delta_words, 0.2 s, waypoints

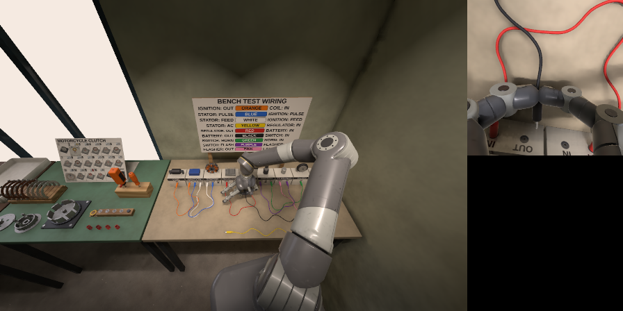R 64 856 577, -2 100 -1, -98 -2 -20, 0, tips 0 -19 157, 30 124 157, 0 1 160, -30 126 156. Base. Camera 906, 0 68 73, 100 0 0

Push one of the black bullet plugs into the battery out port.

R right 4 down 12 away 25 cw 8t500515491i500500500m500477481r500500500 B500500500
